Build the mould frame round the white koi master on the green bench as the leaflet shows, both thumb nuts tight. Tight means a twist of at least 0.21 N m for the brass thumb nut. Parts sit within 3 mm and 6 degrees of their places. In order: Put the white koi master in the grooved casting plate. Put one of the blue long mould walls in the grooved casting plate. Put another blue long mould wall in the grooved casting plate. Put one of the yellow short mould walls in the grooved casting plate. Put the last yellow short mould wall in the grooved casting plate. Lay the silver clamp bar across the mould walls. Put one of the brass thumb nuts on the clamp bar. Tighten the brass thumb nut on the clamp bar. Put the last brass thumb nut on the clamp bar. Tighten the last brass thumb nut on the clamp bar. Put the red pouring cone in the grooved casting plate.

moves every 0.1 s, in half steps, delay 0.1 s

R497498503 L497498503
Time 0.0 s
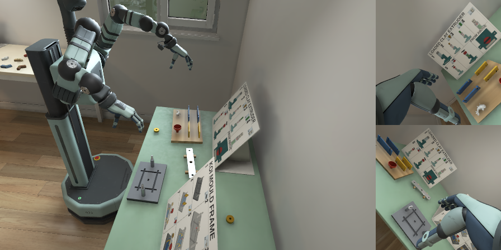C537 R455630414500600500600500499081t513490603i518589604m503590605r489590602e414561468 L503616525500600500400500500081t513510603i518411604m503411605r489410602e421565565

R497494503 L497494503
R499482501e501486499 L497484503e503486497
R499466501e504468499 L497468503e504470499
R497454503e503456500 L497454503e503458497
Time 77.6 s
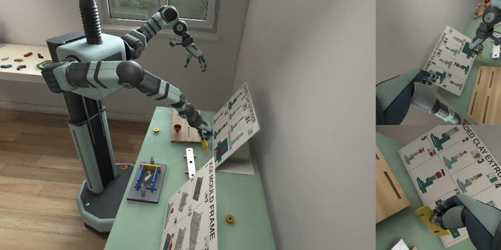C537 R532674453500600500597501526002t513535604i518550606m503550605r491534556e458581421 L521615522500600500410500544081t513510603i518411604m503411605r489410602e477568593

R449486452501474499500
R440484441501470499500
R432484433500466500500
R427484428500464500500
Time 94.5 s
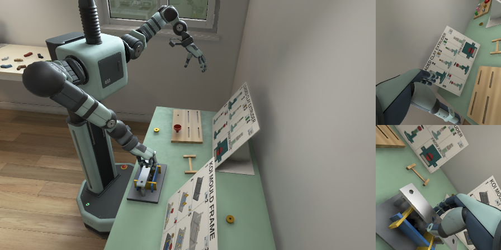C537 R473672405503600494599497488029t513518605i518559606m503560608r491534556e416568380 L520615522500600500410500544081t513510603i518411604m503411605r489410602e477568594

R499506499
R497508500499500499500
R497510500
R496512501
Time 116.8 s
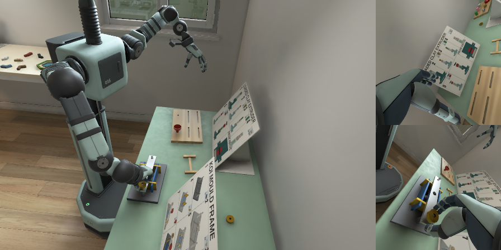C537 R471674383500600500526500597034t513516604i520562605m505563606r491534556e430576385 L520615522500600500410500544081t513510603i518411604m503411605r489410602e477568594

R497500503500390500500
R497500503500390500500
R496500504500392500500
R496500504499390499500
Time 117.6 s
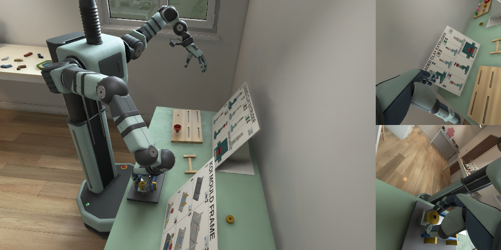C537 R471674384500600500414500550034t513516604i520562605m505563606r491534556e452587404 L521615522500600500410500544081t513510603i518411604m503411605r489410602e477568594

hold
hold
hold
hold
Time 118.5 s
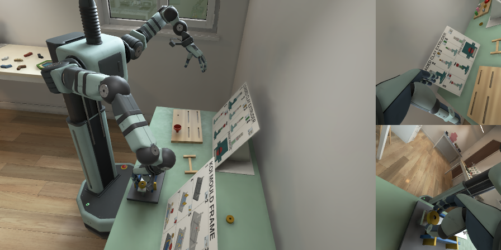C537 R471674384500600500413500550034t513516604i520562605m505563605r491534556e452587404 L520615522500600500410500544081t513510603i518411604m503411605r489410602e477568594

Rt500504500i500497500m500495499
Ri500496500m500495500
Rt500504500i500496500m500496500
Rt500504500i500496500m500496500
Rt500504500i500496500m500495500
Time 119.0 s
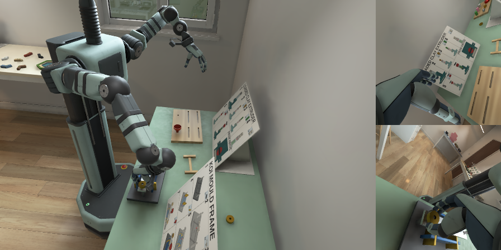C537 R471674384500600500413500550025t513520604i520557605m505557605r491534556e452587404 L520615522500600500410500544081t513510603i518411604m503411605r489410602e477568594

Rt500499500i500496500
Rt500502500i499500500m500499500
Rt500508498i499498499m500498498r500500499
Rt501515497i499496499m500495498r500500497
Rt501515496i499494498m500494497
R497498500500516500500i499493498m500493497
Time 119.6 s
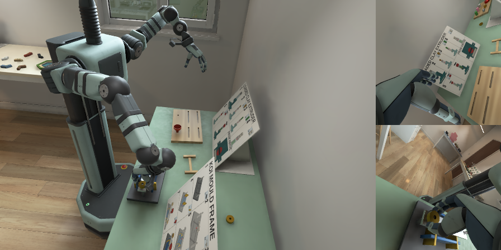C537 R471674384500600500413500550022t513522604i520557605m506557605r491534553e452587404 L521615522500600500410500544081t513510603i518411604m503411605r489410602e477568594

R497498500500536500500m499492497r500500498
R497498500500566500500r500500498
R497496500500594500500r500500498
R497496500500610500500r500500498
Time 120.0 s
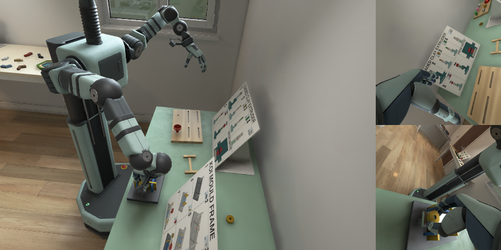C537 R471675384500600500443500582022t513522604i520556605m505556605r491534551e444585394 L520615522500600500410500544081t513510603i518411604m503411605r489410602e477568594

R499496499500612500500
R499496499501612499500r500501498
R499496499501614499500
R500496497500614500500
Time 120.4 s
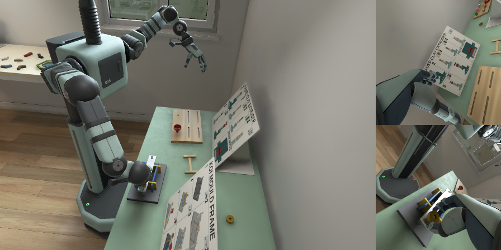C537 R471675384500600500521500598022t513522604i520557605m505557605r491535549e432577386 L520615522500600500410500544081t513510603i518411604m503411605r489410602e477568594

R500494497500612500500r500501498e438452478
R500494497499612499500
R500494497499612499500
R499494499500612500500
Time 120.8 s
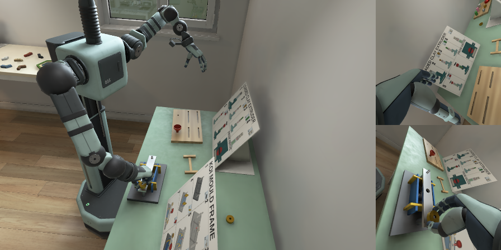C537 R471675384500600500586500552022t514522604i520557605m505557605r491536547e420567383 L520615522500600500410500544081t513510603i518411604m503411605r489410602e477568594

R500494497500612500500
R500494497500610500500
R500494497499604499500t499513497
R499496499499596499500e540484531
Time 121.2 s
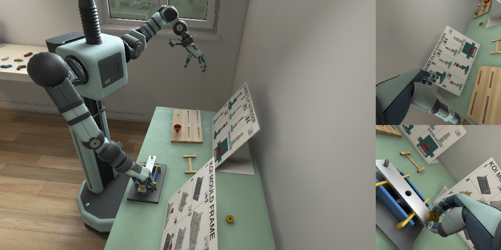C537 R471675384499600501597501476022t514522604i520557605m505556605r491536547e420562385 L520615522500600500410500544081t513510603i518411604m503411605r489410602e477568594

R499496499500588500500
R499496499500584500500
R499496499500582500500
R497496500500584500500
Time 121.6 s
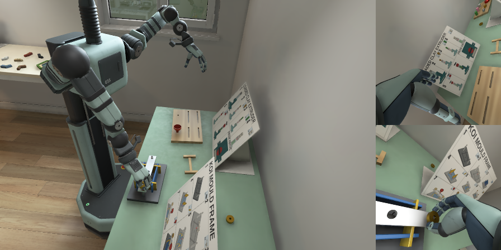C537 R471675384500600501566501425022t512521605i520555605m505556605r491536547e434561396 L520615522500600500410500544081t513510603i518411604m503411605r489410602e477568594

R497498500500586500500
R496498498500596500500
R496498498500608500500
R496498498500614503500t503515496i499495499
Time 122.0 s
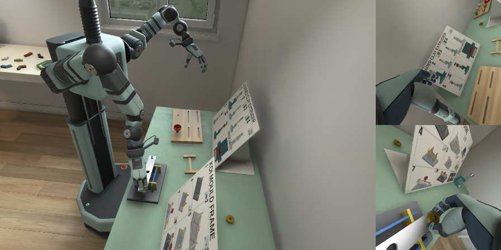C537 R471675384501600500504500400022t511521605i520555605m505556605r491536547e446565408 L520615522500600500410500544081t513510603i518411604m503411605r489410602e477568594

R496498498500614503500
R494498497501616501500
R494498497500614500500
R494498497500590500500
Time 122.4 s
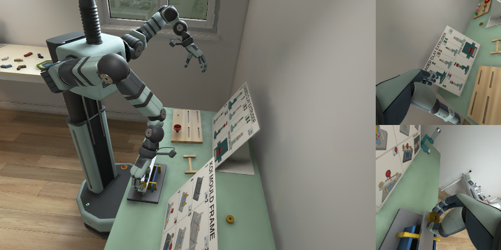C537 R471674384500600500431500428022t511521604i520556605m505556605r491536547e452574410 L521615522500600500410500544081t513510603i518411604m503411605r489410602e477568594

R496498498501562501500
R496498498503532500500
hold
hold
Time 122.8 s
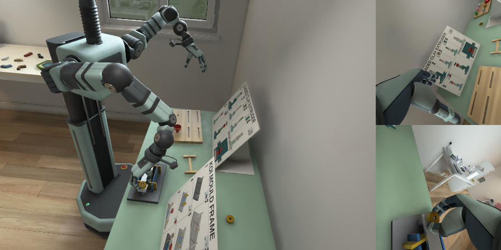C537 R471674384500600500413500451022t512521604i520556605m505556605r491536547e453579409 L520615522500600500410500544081t513510603i518411604m503411605r489410602e477568594

hold
hold
R497498497
R496498496
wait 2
Rt502512497i500496499m500494498
Rt501505499i500498499m500498499
Rt500499500i500501500m500501500
hold
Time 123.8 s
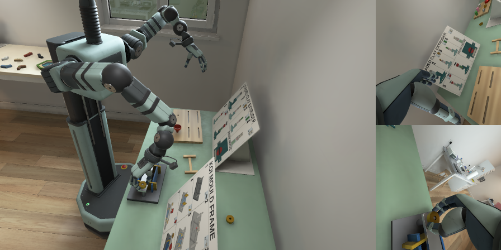C537 R471674384500600501413500451023t511520605i520555605m504556605r491536547e453579409 L520615522500600500410500544081t513510603i518411604m503411605r489410602e477568594

Ri500501500m500501500
Rt501500500i500502500m500501500
Rt500498500i500503500m500503500
Rt501496499i500505500m500505500r500499502
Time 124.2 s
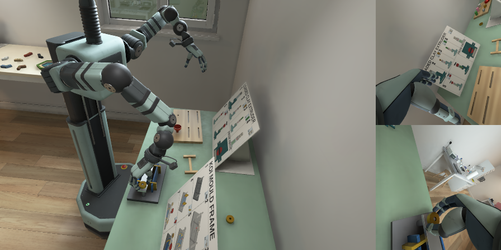C537 R471674383500600500413500451027t511518605i520558605m504558605r491536547e453579409 L521615522500600500410500544081t513510603i518411604m503411605r489410602e477568594

Rr500499504
R497498500t501498500i500503500m501503500r500500505
R497498500500498500500t501500500r500499505
R497498500500482500500r500499504
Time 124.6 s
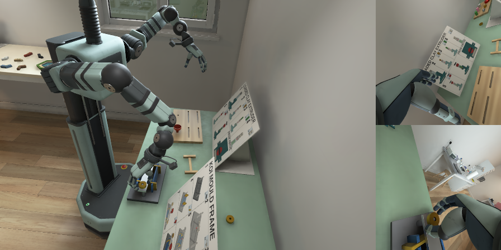C537 R471674383500600500413500451035t512515604i520562605m505563605r491535552e453578409 L520615522500600500410500544081t513510603i518411604m503411605r489410602e477568594

R497500500499458499500r500499503
R497500500499430499500
R499498501499408499500
R499498501500398500500e480458497
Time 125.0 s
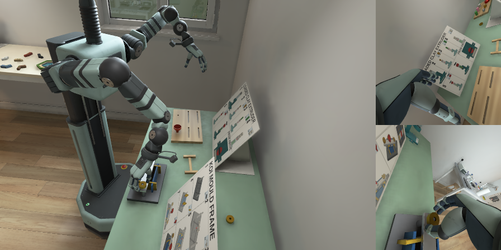C537 R471674383500600500444500417034t513515604i520562605m505563605r491534555e451572410 L520615522500600500410500544081t513510603i518411604m503411605r489410602e477568594

R499498501500394500500
R499498499500396497500r500500501
R499498499500396497500
R499498499499402499500
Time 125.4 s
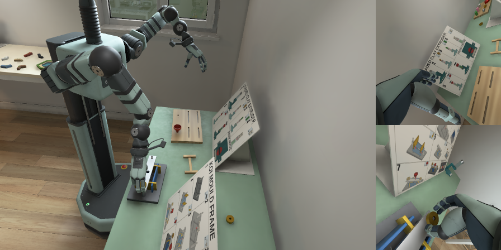C537 R471674383500600500516500401034t513515604i520562605m505563605r491534555e445564406 L520615522500600500410500544081t513510603i518411604m503411605r489410602e477568594

R499498499499406499500
R497498497499412499500
R496498496499416499500e423490432
R497496497499418499500
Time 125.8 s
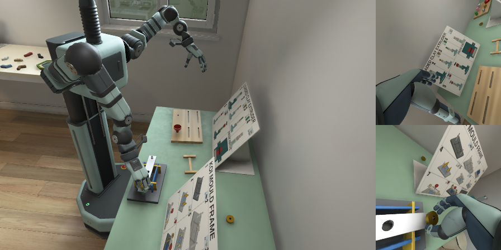C537 R471674383499600500572500431034t513515604i520562605m505563605r491534556e432560395 L520615522500600500410500544081t513510603i518411604m503411605r489410602e477568594

R499496499500416500500
R500498497501412499500
R500500497501408499500
R500500497499400499500
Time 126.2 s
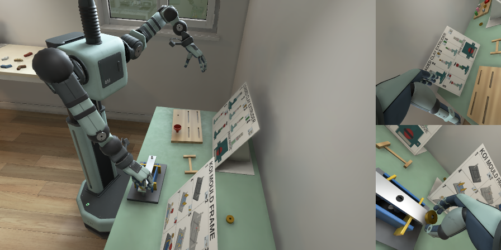C537 R471674383500600500599500486034t513515604i520562605m505563605r491534556e419562385 L520615522500600500410500544081t513510603i518411604m503411605r489410602e477568594

R499500499499396499500
R497498500500394500500
R497498500500394500500
R499500501500394500500
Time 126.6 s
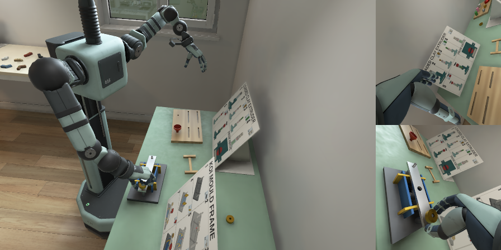C537 R471674383500600500582500558034t513515604i520562605m505563605r491534556e421568383 L520615522500600500410500544081t513510603i518411604m503411605r489410602e477568594

R497500503500394500500
R497500503500396500500
R497500503500396500500
R496500501499396501500
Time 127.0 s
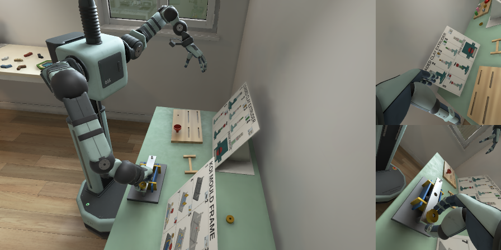C537 R471674383501600500519500598035t513515604i520563605m505563605r491534556e431577385 L520615522500600500410500544081t513510603i518411604m503411605r489410602e477568594

R497500503499396501500
R497500503500394500500
R496500504500396500500
R494500503500396500500
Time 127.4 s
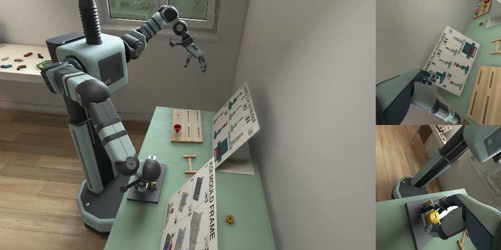C537 R471674383500600500446500584035t513515604i520562605m505563605r491534556e443585393 L520615522500600500410500544081t513510603i518411604m503411605r489410602e477568594

R497500503500412500500
R497500503500436500500
R496500501500464500500
R497498500499484499500
